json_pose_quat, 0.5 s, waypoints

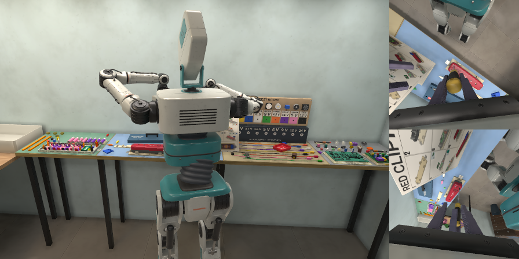R 389 -19 254, 0 68 -73, -100 0 0, 44. L 367 102 224, 0 1 -100, -48 88 1, 35. Base. Camera -1049 264 712, 91 -23 -35, -24 -97 2
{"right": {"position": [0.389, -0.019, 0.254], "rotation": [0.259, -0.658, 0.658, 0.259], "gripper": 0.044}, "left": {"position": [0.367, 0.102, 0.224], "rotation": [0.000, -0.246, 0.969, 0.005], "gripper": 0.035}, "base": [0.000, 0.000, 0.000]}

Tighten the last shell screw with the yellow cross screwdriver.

{"right": {"position": [0.390, -0.018, 0.254], "rotation": [0.259, -0.657, 0.659, 0.259]}, "left": {"position": [0.369, 0.099, 0.219], "rotation": [0.000, 0.149, 0.989, 0.003], "gripper": 0.001}}
